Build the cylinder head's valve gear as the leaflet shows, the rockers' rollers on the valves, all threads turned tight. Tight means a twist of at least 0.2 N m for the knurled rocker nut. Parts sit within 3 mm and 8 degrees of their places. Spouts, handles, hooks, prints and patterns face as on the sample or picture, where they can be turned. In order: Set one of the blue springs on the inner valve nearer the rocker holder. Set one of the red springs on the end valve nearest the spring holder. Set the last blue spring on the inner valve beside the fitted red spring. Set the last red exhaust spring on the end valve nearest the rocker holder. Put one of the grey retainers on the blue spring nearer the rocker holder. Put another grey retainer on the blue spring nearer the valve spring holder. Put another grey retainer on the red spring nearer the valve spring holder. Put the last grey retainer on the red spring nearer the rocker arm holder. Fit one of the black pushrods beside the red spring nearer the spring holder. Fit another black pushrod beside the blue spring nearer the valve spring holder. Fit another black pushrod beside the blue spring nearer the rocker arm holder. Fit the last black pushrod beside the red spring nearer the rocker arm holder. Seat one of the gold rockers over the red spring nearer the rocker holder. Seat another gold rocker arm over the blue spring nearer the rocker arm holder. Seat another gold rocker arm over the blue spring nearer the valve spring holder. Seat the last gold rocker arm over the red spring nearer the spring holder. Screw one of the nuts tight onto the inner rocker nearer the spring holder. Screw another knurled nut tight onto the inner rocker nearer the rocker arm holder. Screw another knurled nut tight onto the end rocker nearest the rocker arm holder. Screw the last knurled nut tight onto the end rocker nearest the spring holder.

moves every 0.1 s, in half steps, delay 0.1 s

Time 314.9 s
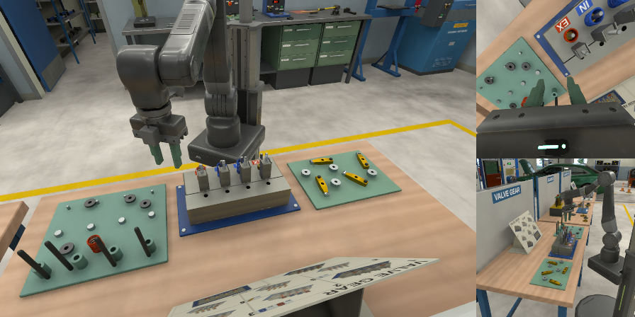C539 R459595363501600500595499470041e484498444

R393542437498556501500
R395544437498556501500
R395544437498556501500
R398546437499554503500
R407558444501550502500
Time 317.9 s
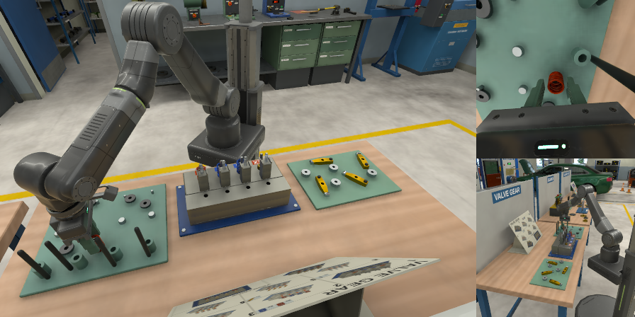C539 R412635334500600500538500407041e457527399

hold
hold
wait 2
R504466503
R509432505500496500500
R529402515498488501500
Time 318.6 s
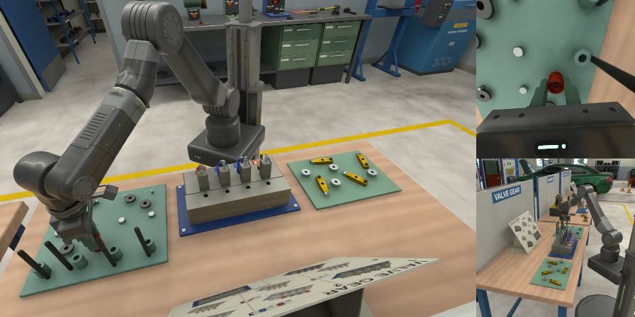C539 R412633334500600500538500407028e457526400

R550394527500482500500
R571396539500474500500
R586408546500468500500
R599422551500462500500
R605434555502460499500
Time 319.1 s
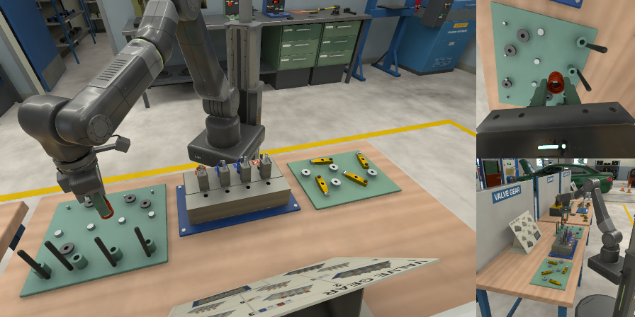C539 R426607342499600499555500416028e469511416

R606440556501460497500
R606440556501460497500
R609442557502458499500
R610446556500458500500
R614462559500456500500
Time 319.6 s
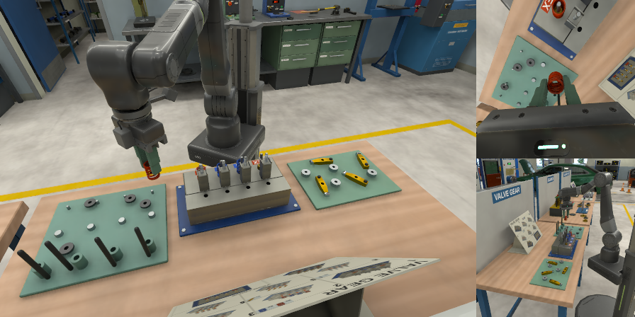C539 R455590356500600500582500443028e482500439

R616480563502456499500
R618494564502454499500
R619498561501454497500
R619500561501454497500
R619502561501454497500
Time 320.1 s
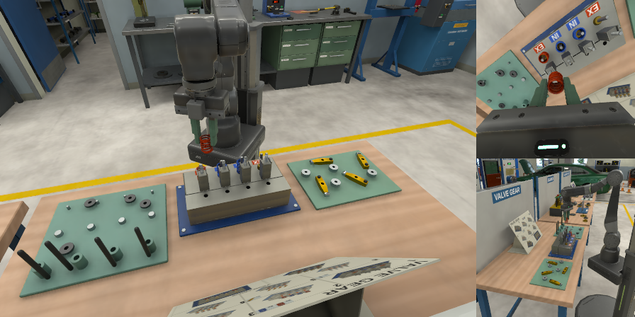C539 R486585372499600500598501481028e488496460

R617504560499456498500
R608512555499460498500
R587540545502466499500
R564568532502476499500
R536572516501486497500
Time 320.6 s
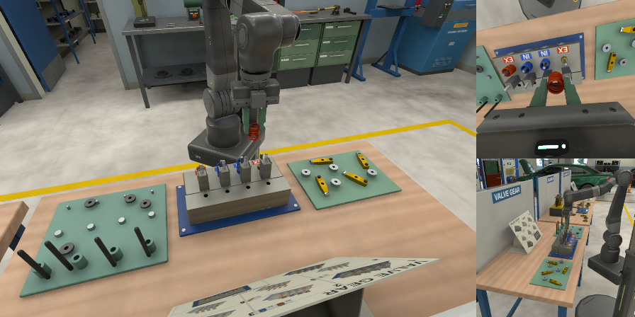C539 R514589387499600499598501519028e486495468

R514558507
R503534501
hold
R498500501
hold
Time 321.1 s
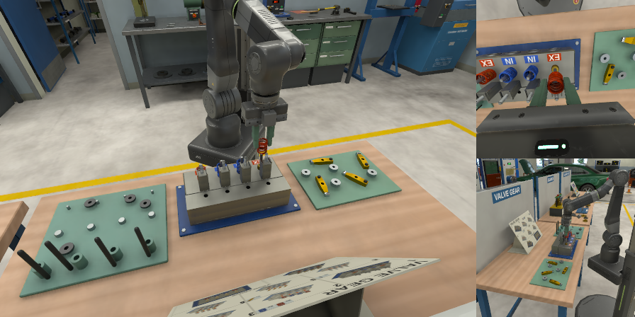C539 R519601389500600500597500525028e490496464

hold
hold
R497500499
hold
R497500499
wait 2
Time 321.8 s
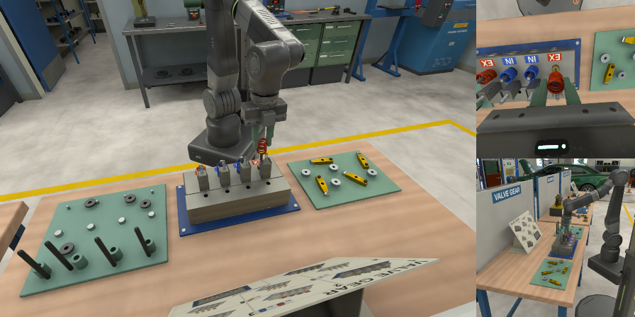C539 R519601389501600500597499524028e489496464

R500524500
R500546500
R500552500
R498546501
R498538501
R498528501
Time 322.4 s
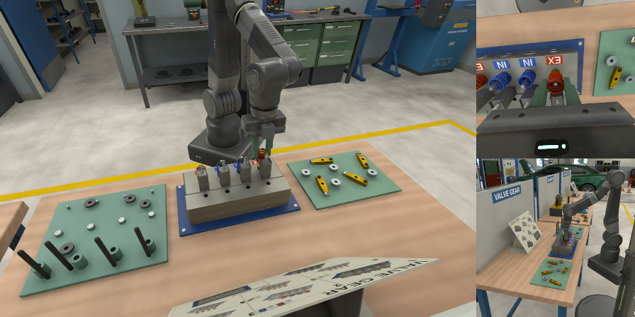C539 R519611389500600500597500524028e493496458

R498520501
R498518501
hold
hold
hold
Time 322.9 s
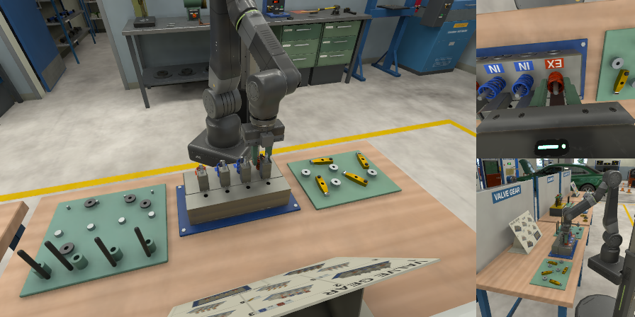C539 R519617389500600500597500524029e495497454

R498500501500500500509
hold
hold
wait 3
R498482501
R496452500
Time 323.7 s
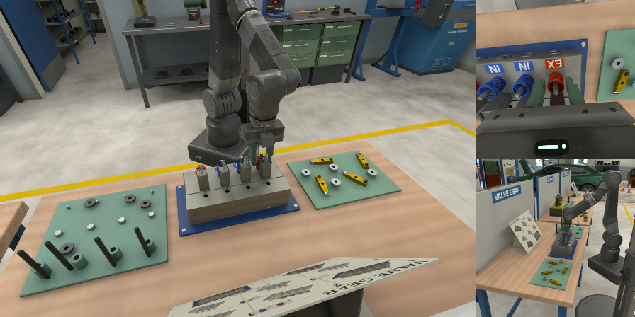C539 R519617389500600500597500524037e495497454

R483422497500500500506
R461400492
R434408487
R408440479
R390472472
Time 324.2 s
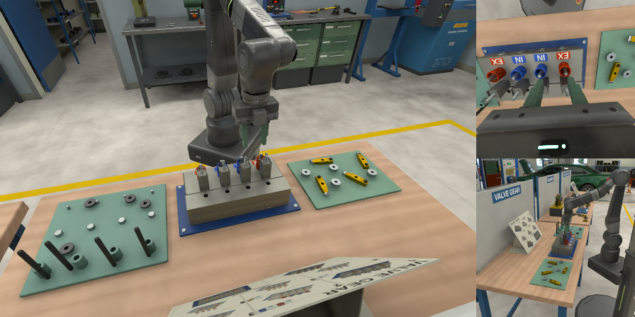C539 R511597387501600500597499525043e488495466

R377492469
R371500470
R367502470
R371508470499498503500
R381518472
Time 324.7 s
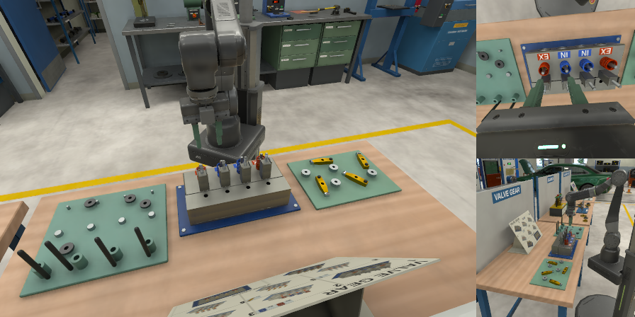C539 R483593381501600500597499524043e487496463

R393542475
R404574479
R410596478
R413602479
R414602481
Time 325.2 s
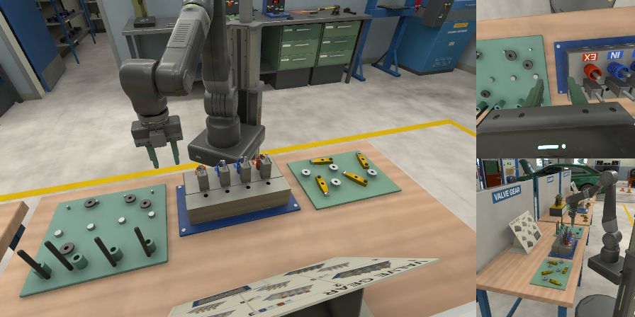C539 R451607373501600500597499525043e481498445

R419598483
R434586487
R456568492
R478544495
R491518500
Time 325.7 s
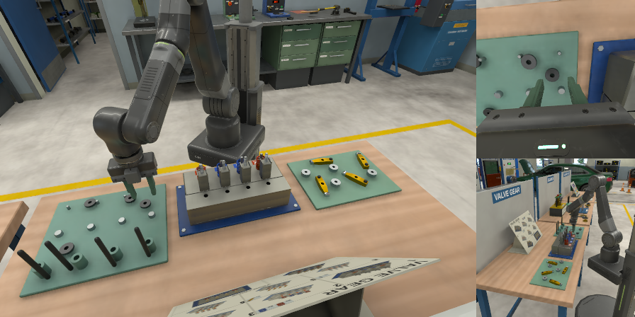C539 R433630369501600500597499525043e470507423

hold
R501500502
hold
hold
hold
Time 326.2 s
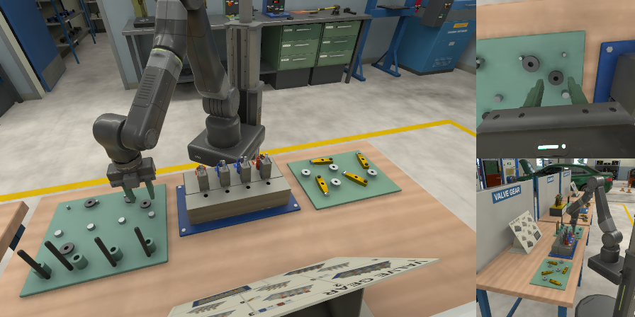C539 R432633369500600500597500525043e469508421

R504498503
hold
hold
hold
R501514502
R501528502
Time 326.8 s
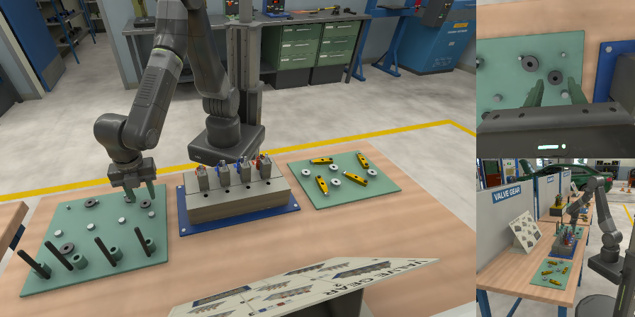C539 R432633369500600500597500525043e469508422

R501528502
R501520502
R501510502
hold
hold
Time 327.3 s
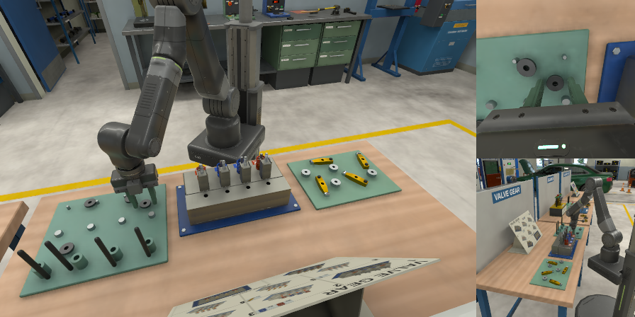C539 R432639369500600500597500525043e467510418

R501498502500500500481
hold
hold
hold
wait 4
R509472505
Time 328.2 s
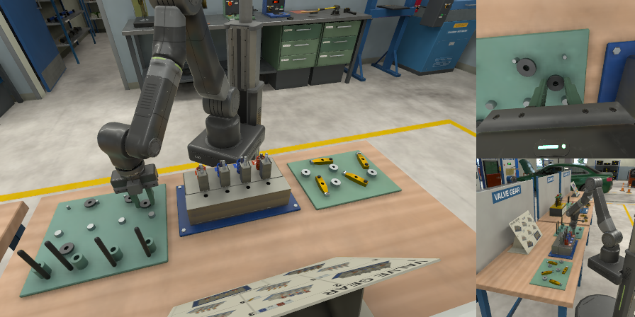C539 R432639368500600500597500525031e467510418

R523444507
R551422514
R576416520
R590412522
R592414523
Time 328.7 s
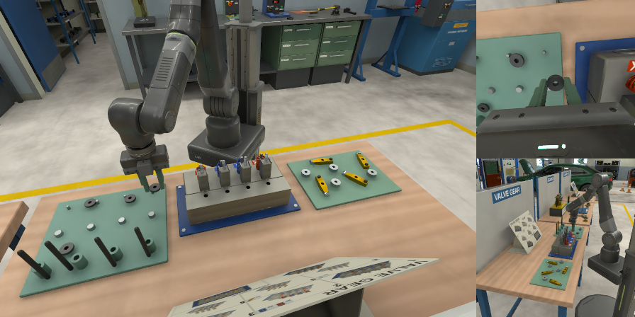C539 R444622371500600500597501525031e476503430

R592414523
R592420523
R600442524
R607466525
R617486527
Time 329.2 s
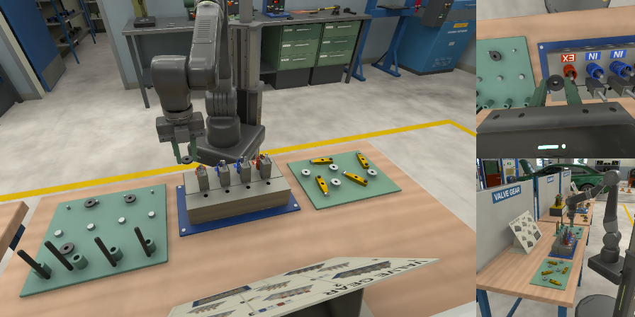C539 R470603377499600500597501525031e486497453

R622496529
R617502529501502497500
R607504525
R580512520
R552520513
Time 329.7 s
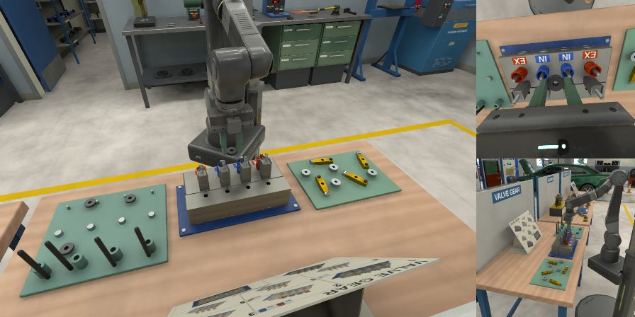C539 R500603384500600500597500524031e488496462

R524516504
R507506501
hold
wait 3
R497500499
hold
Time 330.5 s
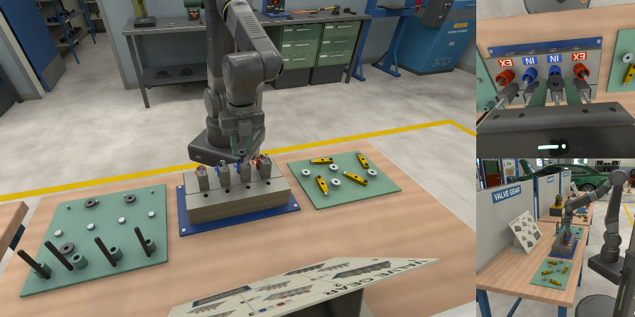C539 R504605385500600500597500524031e489496461

hold
hold
R500502500
R500504500
R500508500
R498510501
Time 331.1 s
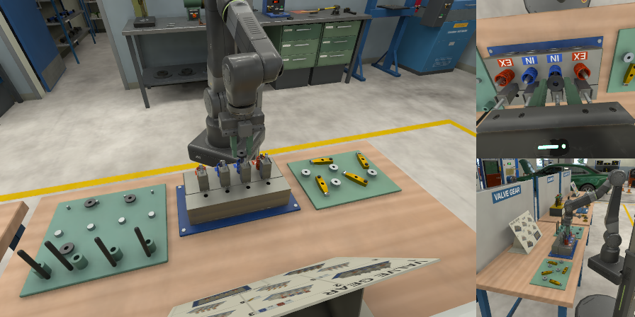C539 R504606385500600500597500524031e490496461

R498510501
R498510501
R498512501
R498512501
R498510501
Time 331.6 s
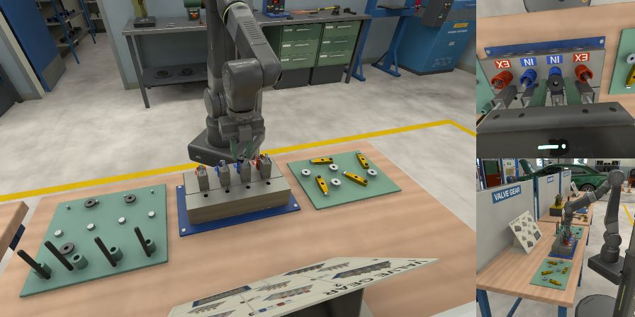C539 R504609385500600500597499524031e490496459

R498510501
R498510501
R498510501
R498506501
hold
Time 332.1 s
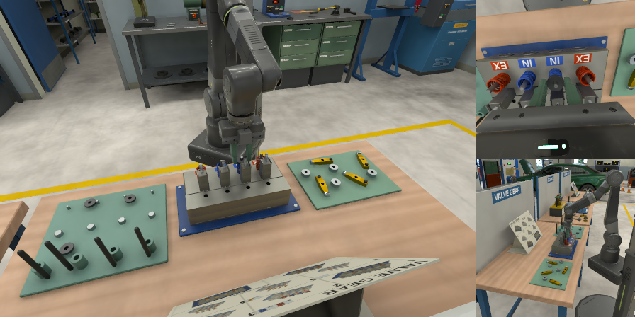C539 R504612385501600500597499524031e491496457

hold
R498502501500500500510
hold
hold
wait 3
R498484501
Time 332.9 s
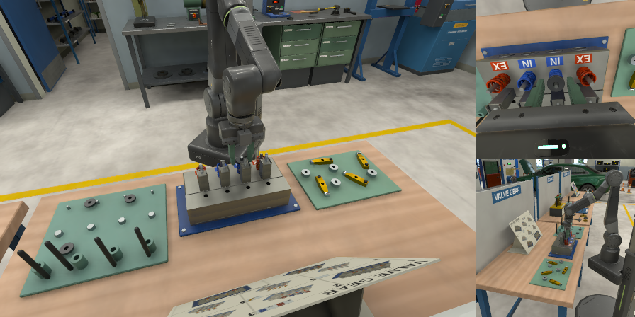C539 R504612385500600500597500524041e491496457

R493456499
R474430497500496500503
R445418495500492500500
R416428491500488500500
R392458487500486500500
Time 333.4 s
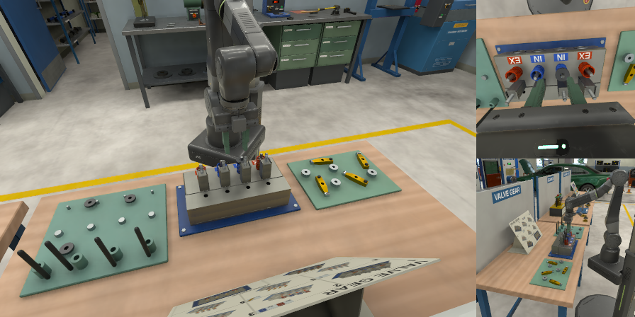C539 R498599384501600500596499527041e488496464

R378492484501484502500
R372520482501482502500
R375538483501482502500
R378550484499484503500
R382560485499484503500
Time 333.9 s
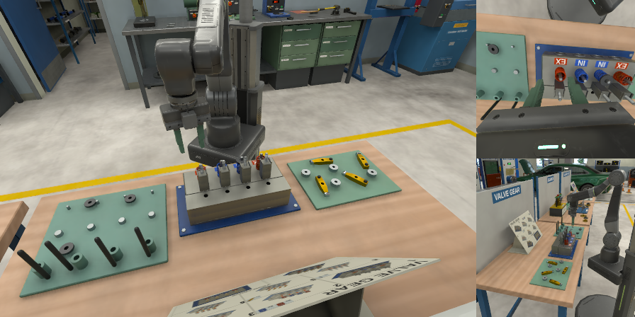C539 R468598380501600500591499541044e486496460

R387570485499484503500
R389578486501484502500
R392580487500486500500
R395578488498486501500
R400576489499486503500
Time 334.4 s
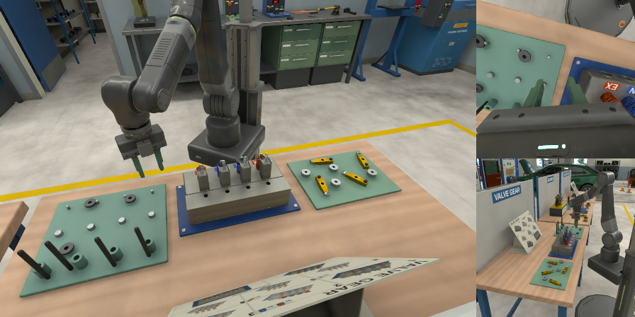C539 R438616376501600501584499554044e476500438

R416570491499488503500
R444558493499492503500
R471540498
R489518501501498502500
hold
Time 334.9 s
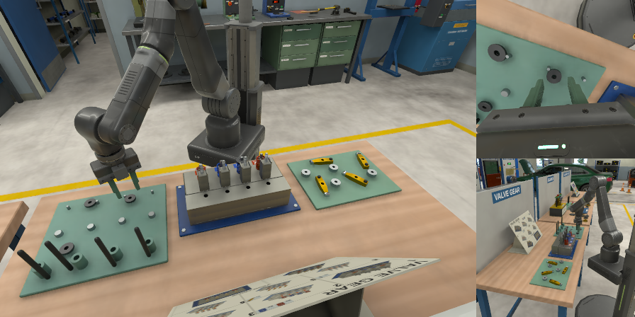C539 R419632374500600500579500561044e463508423

hold
hold
hold
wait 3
R504514503
R504528503
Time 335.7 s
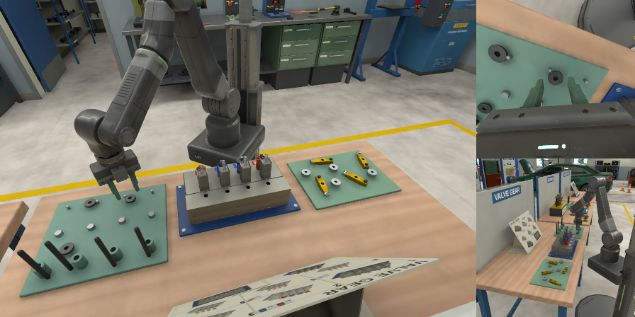C539 R419633374500600500579500561044e462509423

R501530502
R500520500
R501510502
hold
hold
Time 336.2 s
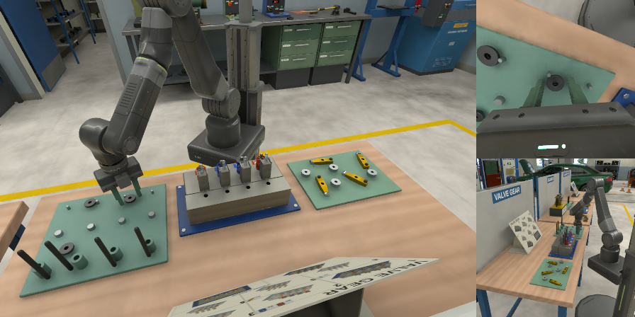C539 R419639374500600501579500561044e461511419

R501498502500500500481
hold
hold
hold
hold
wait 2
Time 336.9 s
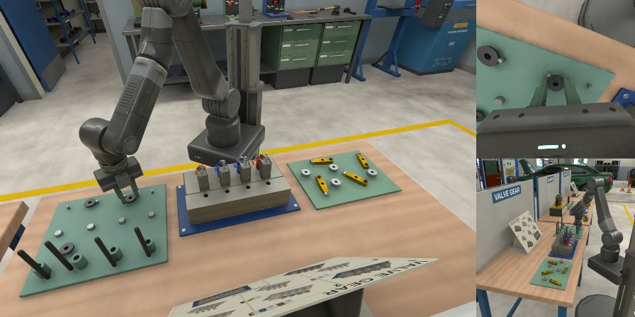C539 R419639374500600501579500561029e460511419

hold
R505474502
R517450503498502501500
R545436507498508501500
R573434510500512500500
R594432511500514500500
R601434512499516498500
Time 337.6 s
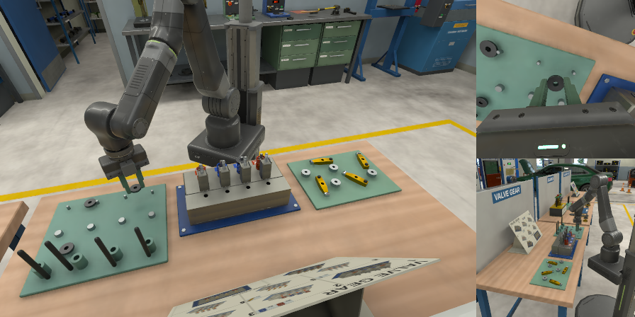C539 R428627375499600500582501557029e469505429

R603436512501518497500
R603436512501518497500
R603436513499516498500
R604438515499516498500
R608452513502518499500
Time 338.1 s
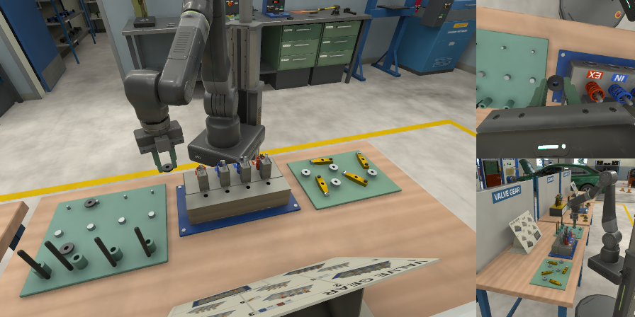C539 R455610378500600500590501544029e483497448

R612468514502520499500
R612486512501518497500
R603498512499516498500
R577512508499514498500
R549520506
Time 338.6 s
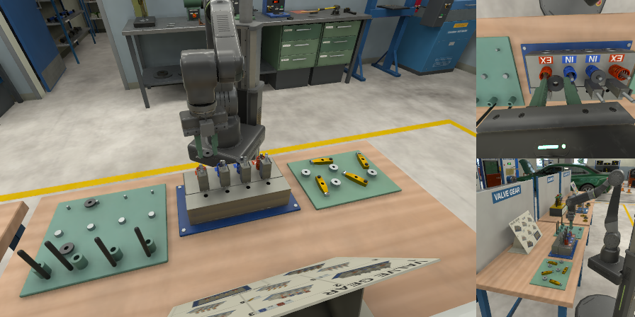C539 R483602381499600500596501528029e488496460

R522516501501504497500
hold
R500500500
hold
hold
R498504501
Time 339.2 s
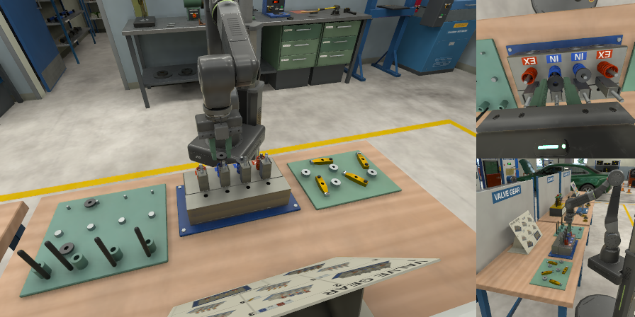C539 R490605382501600500597499524029e488496459

R497508499
R497510499
R500510500
R501510502
R499510503
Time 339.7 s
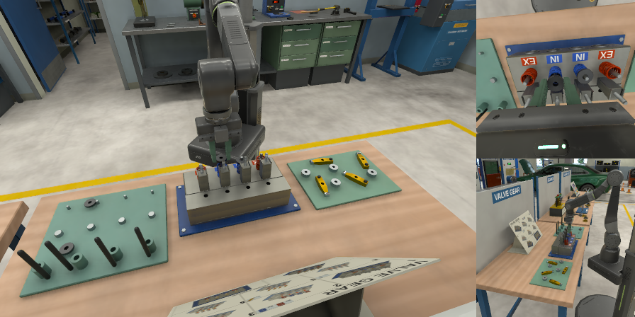C539 R490607382500600500597499524029e489496458

R498510501
R498510501
R500510500
R500512500
R500512500
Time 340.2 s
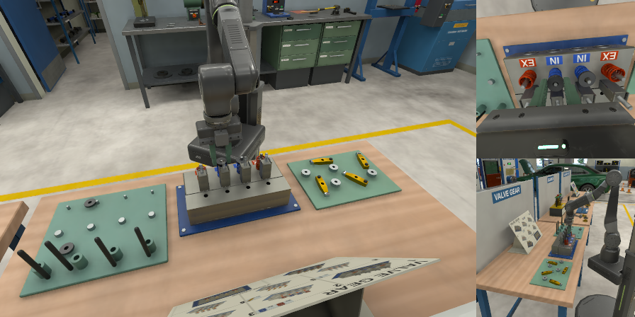C539 R490610382500600500597499525029e489496456

R498508501
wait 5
R498502501
hold
hold
R500502500500500500511
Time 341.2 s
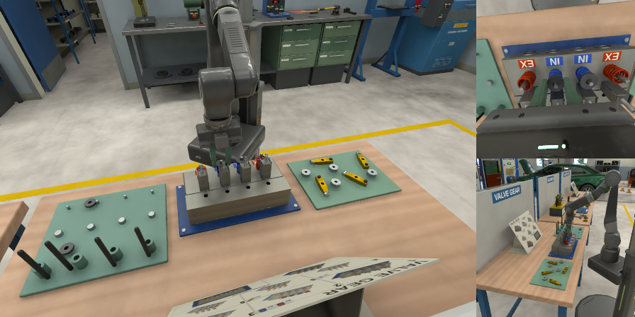C539 R490612382500600500597500525029e489496454

hold
hold
hold
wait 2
R498496501
R494472501500498500500
